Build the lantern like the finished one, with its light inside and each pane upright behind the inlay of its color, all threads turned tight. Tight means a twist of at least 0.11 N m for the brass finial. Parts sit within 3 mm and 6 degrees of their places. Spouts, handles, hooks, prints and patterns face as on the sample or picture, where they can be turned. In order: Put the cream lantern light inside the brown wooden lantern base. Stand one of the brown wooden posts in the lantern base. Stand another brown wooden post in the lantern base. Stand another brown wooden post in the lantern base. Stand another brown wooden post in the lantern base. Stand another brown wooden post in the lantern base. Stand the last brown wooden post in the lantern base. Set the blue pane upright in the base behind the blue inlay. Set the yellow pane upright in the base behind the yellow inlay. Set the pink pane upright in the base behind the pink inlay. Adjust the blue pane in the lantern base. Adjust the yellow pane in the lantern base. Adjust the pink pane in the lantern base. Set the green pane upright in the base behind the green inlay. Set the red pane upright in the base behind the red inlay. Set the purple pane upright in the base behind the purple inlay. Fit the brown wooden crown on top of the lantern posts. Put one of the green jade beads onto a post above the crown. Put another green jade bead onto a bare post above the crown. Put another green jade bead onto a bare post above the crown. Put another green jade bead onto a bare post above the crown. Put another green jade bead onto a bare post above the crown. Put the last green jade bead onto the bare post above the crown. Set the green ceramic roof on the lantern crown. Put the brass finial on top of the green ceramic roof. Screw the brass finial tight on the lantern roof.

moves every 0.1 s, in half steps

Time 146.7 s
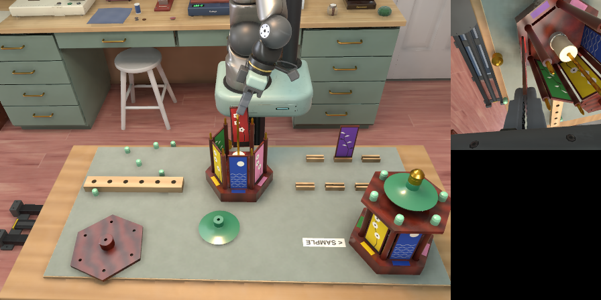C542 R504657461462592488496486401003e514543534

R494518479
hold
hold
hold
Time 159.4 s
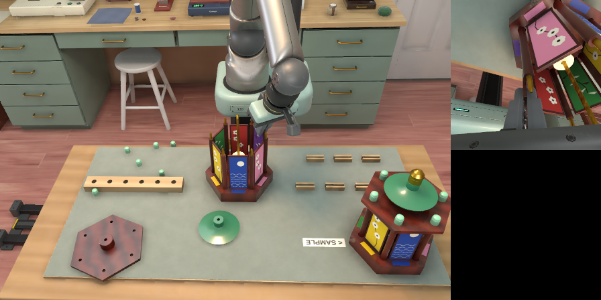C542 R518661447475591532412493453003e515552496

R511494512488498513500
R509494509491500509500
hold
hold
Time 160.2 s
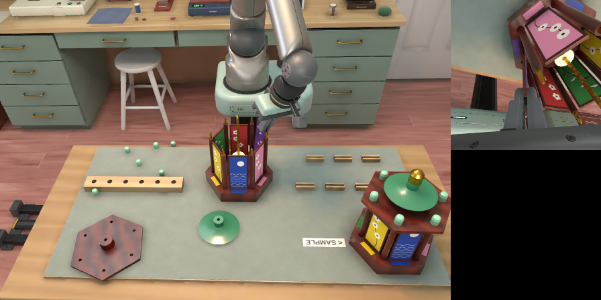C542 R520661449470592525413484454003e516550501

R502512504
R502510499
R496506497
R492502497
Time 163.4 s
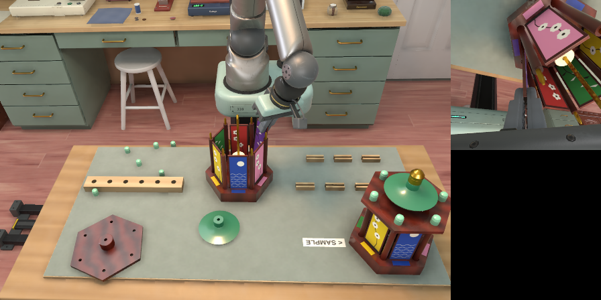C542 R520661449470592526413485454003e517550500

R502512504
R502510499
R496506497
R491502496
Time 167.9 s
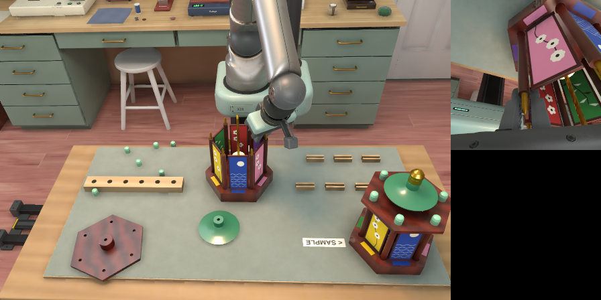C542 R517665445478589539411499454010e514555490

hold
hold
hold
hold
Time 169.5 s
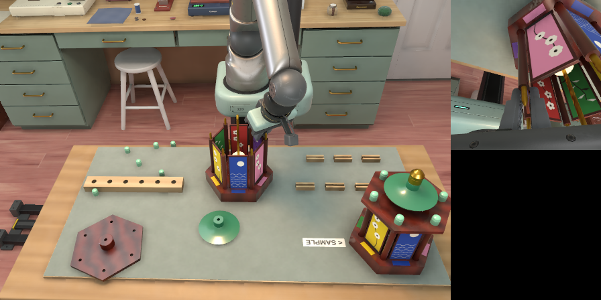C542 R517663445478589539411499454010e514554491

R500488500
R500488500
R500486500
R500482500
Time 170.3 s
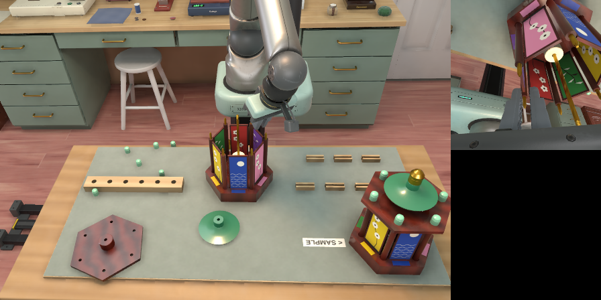C542 R517651443479590538411499454010e514552496

R478456451494502496504
R461470435494502496500
R447486426491504496509
R436500422488504495500
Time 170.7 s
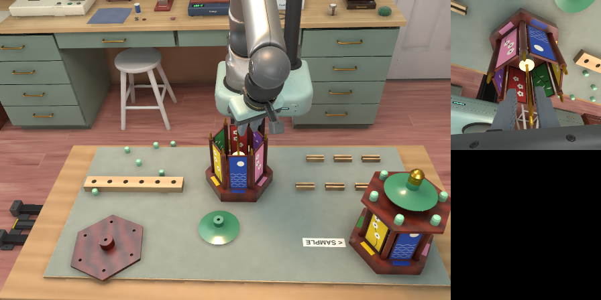C542 R507646428483593533410499456023e511554492

R427512427488504495510
R419520433489504496500
R416524439489504496509
R414526445488504495500
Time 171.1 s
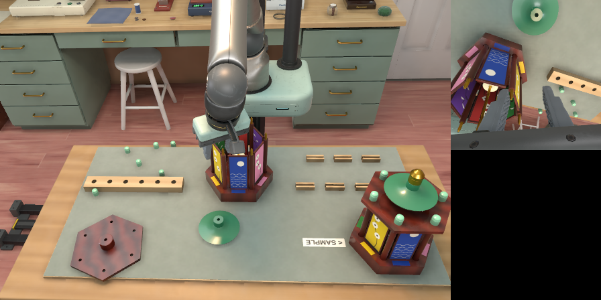C542 R489650413488596526409499459042e504559483

R411528448488504495508e453530468
R411530453489504496500
R410530455489504496500
R408530459488504495500
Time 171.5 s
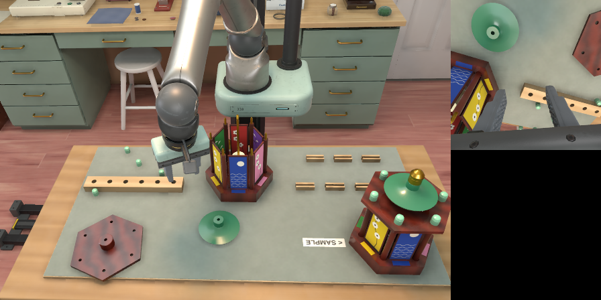C542 R469656403492598518407500462050e494567476

R407532462488504495500
R408532464487504497500
R407532462487504497503
R406534464488504495500
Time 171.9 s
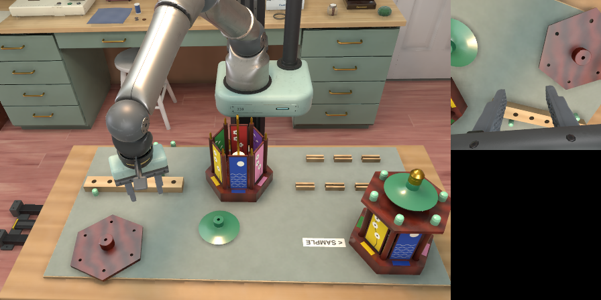C542 R448663395496599510406500465050e482576470

R407538466488504495500
R411540466487504497500
R416544466490504498500
R430550472492502497500
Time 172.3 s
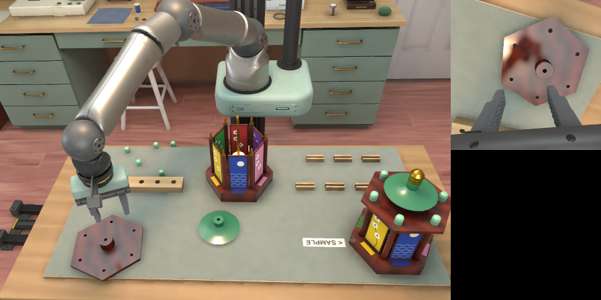C542 R429673388499600503405500468053e470590465

R446554478493502499500
R467540488496502500500
R486526494
R495512498
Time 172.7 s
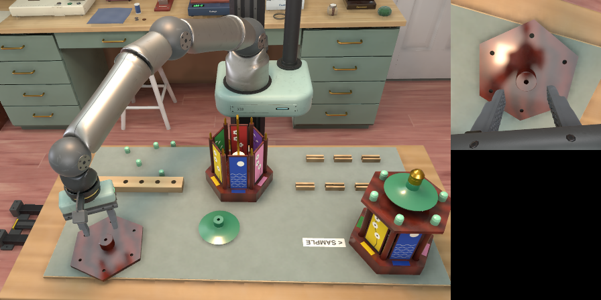C542 R423681385500600500405500469053e465601462

hold
R500500500
hold
hold
R500508500
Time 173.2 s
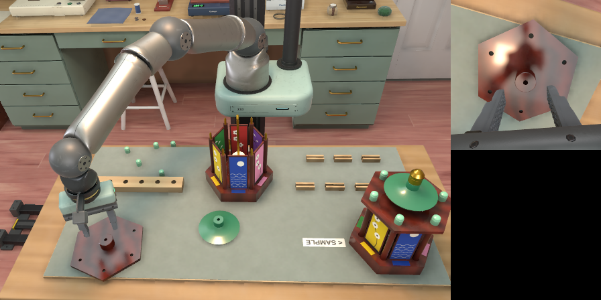C542 R423681385500600500405500469053e465601462

R500518500
R503534501
R503546501499500498500
R500548500
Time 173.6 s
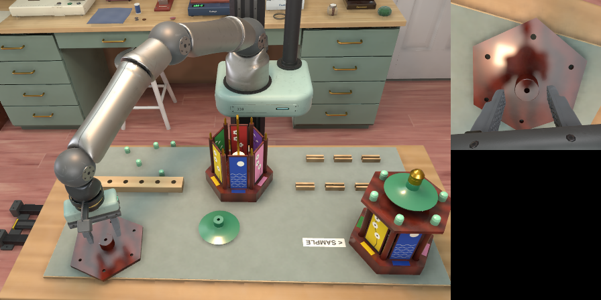C542 R423689385500600500405500469053e464603461

R498542501
R500528500
R500516500
hold
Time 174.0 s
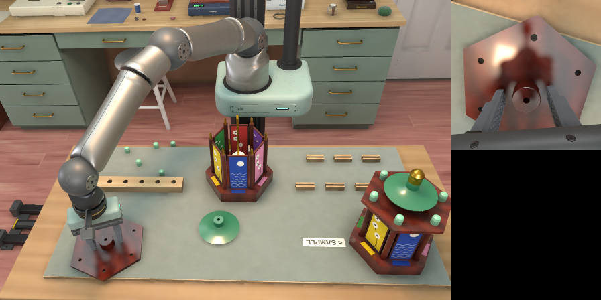C542 R423695385500600500405500469053e464607460

hold
R500500500500500500460
R500500500500500500460
R500500500500500500464
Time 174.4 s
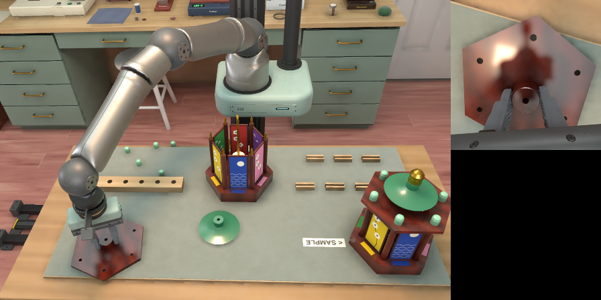C542 R423695385500600500405500469033e464607460

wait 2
R500494500
R500484500
R503468501
R506452504498498501500
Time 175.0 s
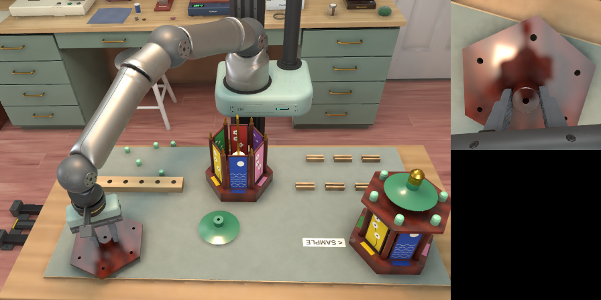C542 R423691385500600500405500469033e464605461

R516434510500494500500
R526420516500492500500
R542416526500490500500
R555414533500490500500
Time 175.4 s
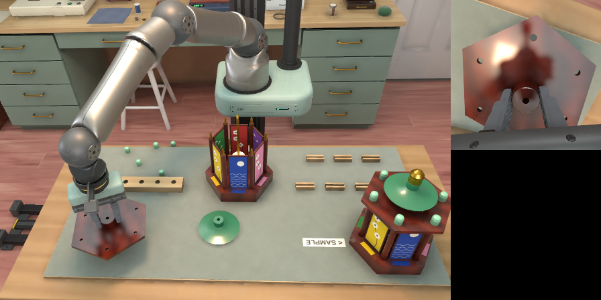C542 R429675389500600499407500463033e468590467

R565418537502490499500
R572424540502490499500
R577430542502488499500
R578432544500488500500
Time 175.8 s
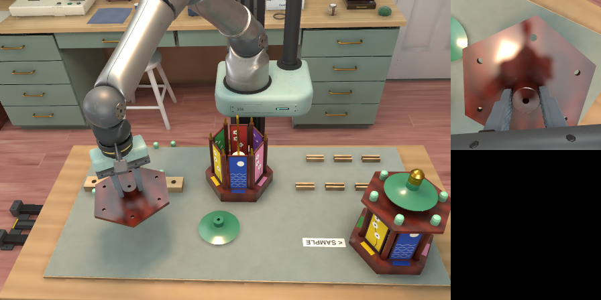C542 R444658398500600499410500456033e478572477

R579436545500490500500
R581440546502490499500
R584442547502490499500
R583446550500490500500
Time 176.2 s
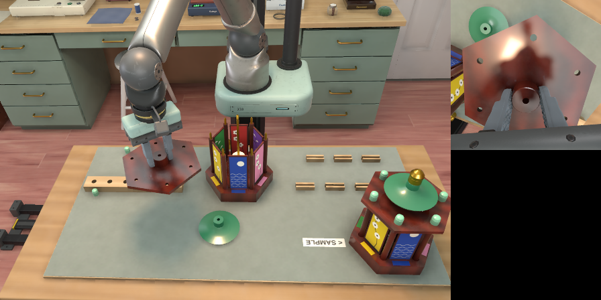C542 R462645408500600500414500449033e488558490

R585450553500488500500
R586454555502488499500
R585460558502490499500
R584466561502490499500
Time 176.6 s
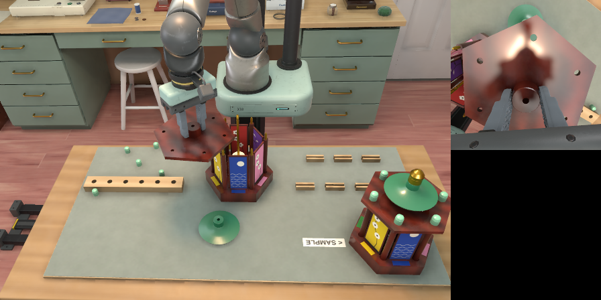C542 R481635420500600499419499442033e499549505

R584478565502490499500
R582488566500490500500
R571502561500492500500
R556512550502494499500
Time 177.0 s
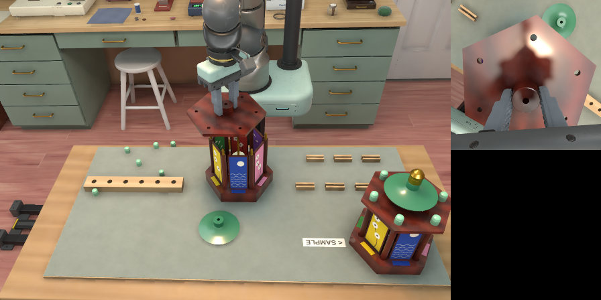C542 R498632435499600499423499436033e508544520

R535516529
R517512516
R505508506
hold
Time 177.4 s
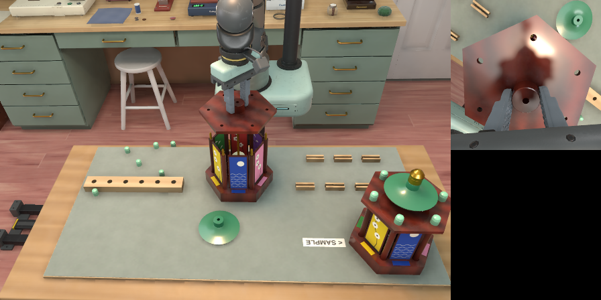C542 R504635439500600500424500435033e510544523

hold
hold
hold
R497502499499500498500
R497506499
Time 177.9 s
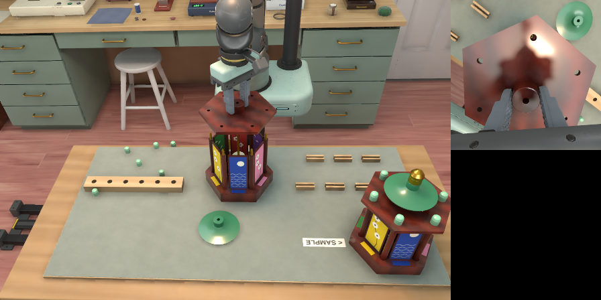C542 R503636439501600500424500435033e510544523

R498512501
R500518500
R500526500
R500536500
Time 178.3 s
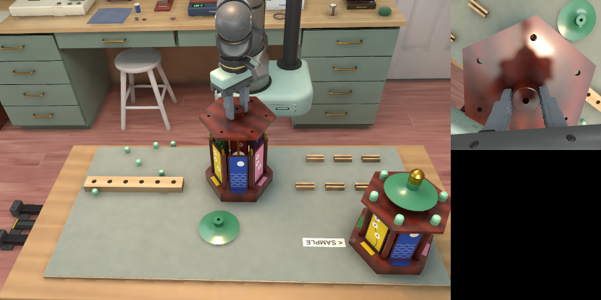C542 R503641439501600500424500435033e509544521

R500544500
R500546500
R500540500
R501530502
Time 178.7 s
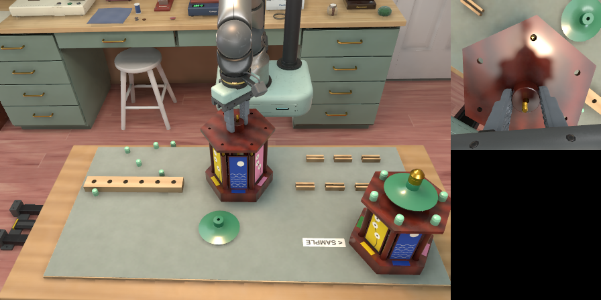C542 R503650439501600500424500435033e507545517

R501522502
R500520500
R500520500
R500518500
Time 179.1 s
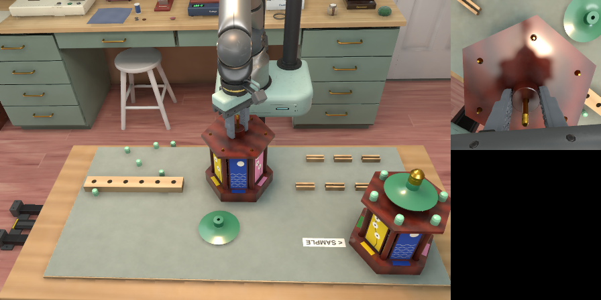C542 R503655439501600500424500435033e506546514

R500512500
R500506500
hold
hold
R500502500500500500515
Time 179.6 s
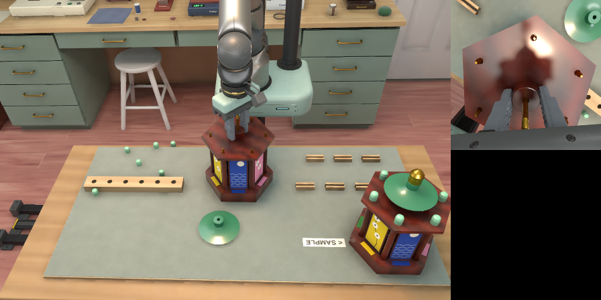C542 R503656439501600500424500435038e506546513

hold
hold
hold
R500494500
R500486500
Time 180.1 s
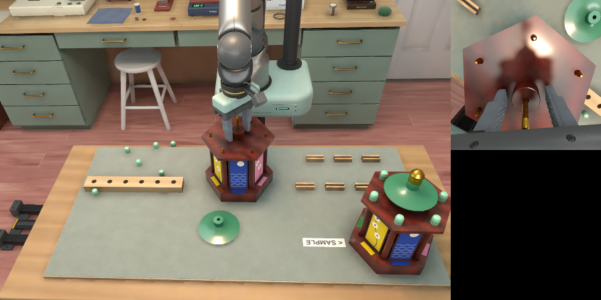C542 R503656439501600500424500435048e506546513

R500470500
R500452500
R500442500
R500438500
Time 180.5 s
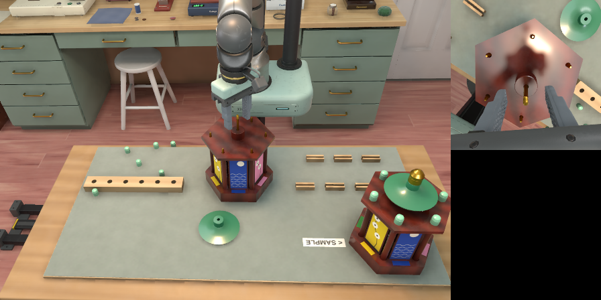C542 R503645439501600500424500435048e508545519

R494448505500502500500
R480466514500504500500
R461490524500508500497
R439514531500514500500
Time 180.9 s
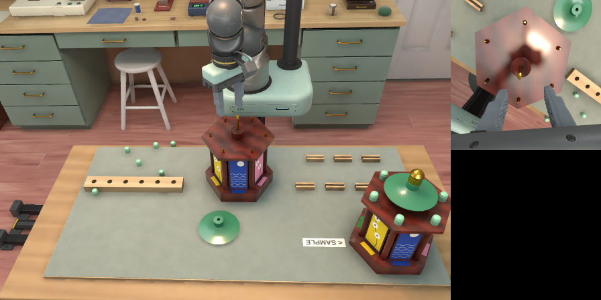C542 R497639443501600499421500439045e510544524

R423530530500518500495
R414538525500520500500
R410544516501522502494
R411548509501522502500
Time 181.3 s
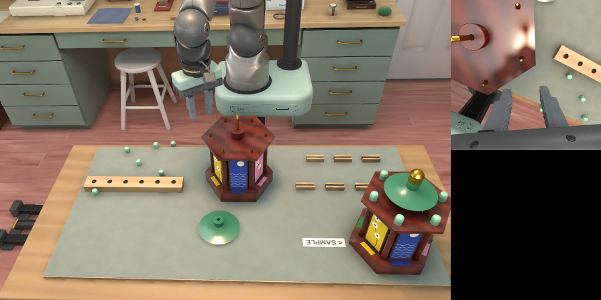C542 R478648448500600500412500452035e506544522

R414554503500522500496
R419560498500522500500
R424568496501522502500e445520449
R431574492501522502500
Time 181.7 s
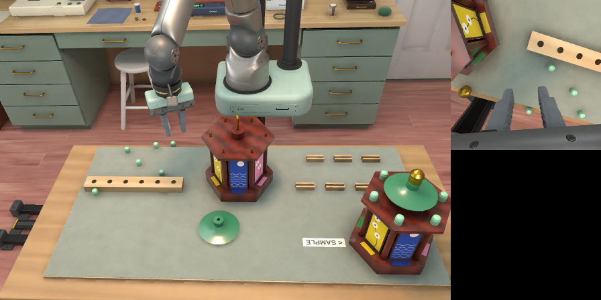C542 R460662447500600500405500468031e496548512

R439578490498522501500
R447584488498522501500
R458584492501520502500
R471582492501514502500
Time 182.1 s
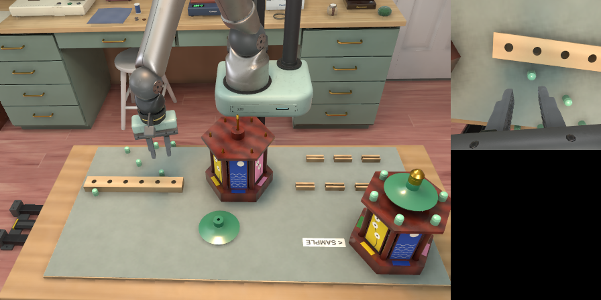C542 R450681445500600500401500483031e484555499

R484566495498508501500
R490542498
R496522502
R500508500
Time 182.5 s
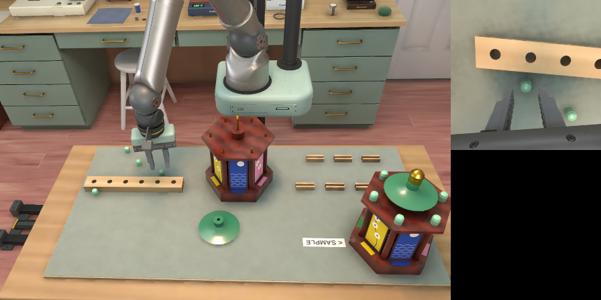C542 R448689445500600500401500485031e479560493

hold
hold
R500508500
R500518500500502500500
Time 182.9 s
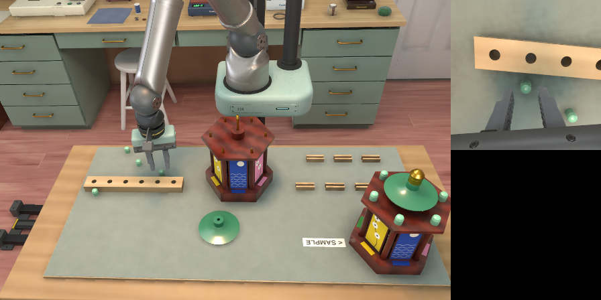C542 R448691445500600499401500486031e479560492

R500528500502502499500
R502530499
R499524498
R500516500
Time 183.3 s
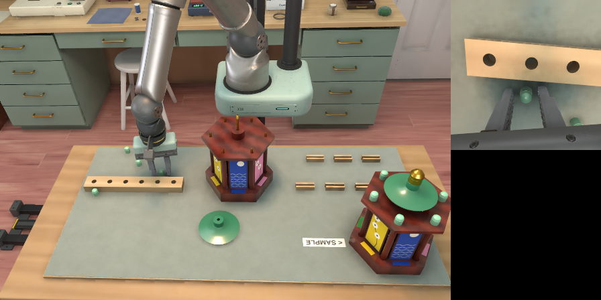C542 R448696445500600500401500486031e476564489

hold
hold
R500500500500500500469
hold
hold
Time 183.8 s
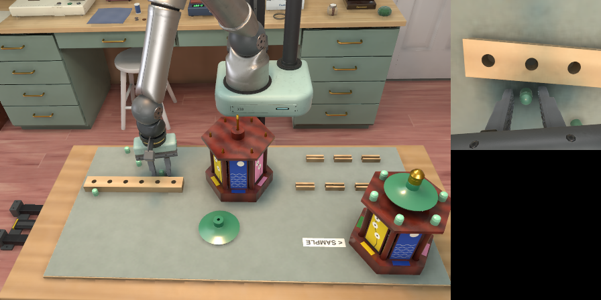C542 R448697445500600500401500486030e476564488

hold
hold
hold
R500498500
R500494500
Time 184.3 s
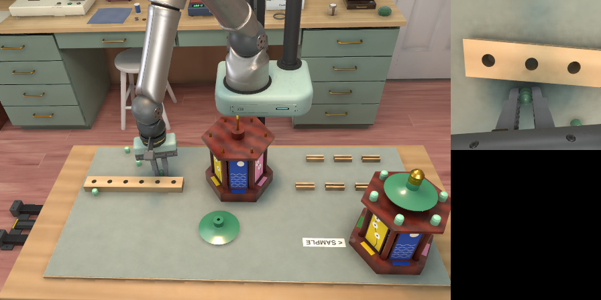C542 R448697445500600500401500486015e476564488

R500486500
R504472504
R511458508
R524444517
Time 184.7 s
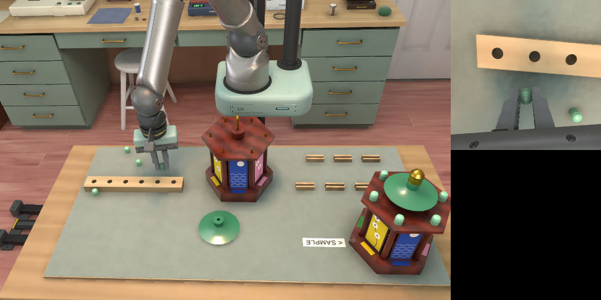C542 R450689446500600500401500486015e479561492

R538434526
R549428536
R558426540
R566428538
